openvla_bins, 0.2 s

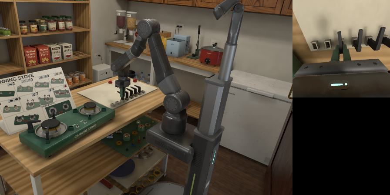R -170 -16 1611, -6 91 41, 62 -29 73, 9. Base. Camera 732, 7 -91 -42

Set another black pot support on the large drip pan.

129 114 122 128 128 128 1 128 128 128
